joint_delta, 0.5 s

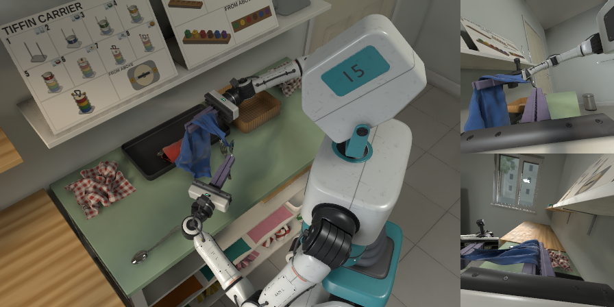R joints 91 51 -107 92 20 28 -117, 587 -55 1007, 37 92 -9, 93 -37 4, 6. L joints 18 20 -22 97 -58 65 -81, 423 -24 955, -2 -98 20, -100 1 -5, 2. Torso joints 289. Base. Camera 51 764 1942, 29 -61 -74, -90 -43 0

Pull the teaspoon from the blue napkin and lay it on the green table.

R511519480466483554531494 L503505495494504529491498 B500500500
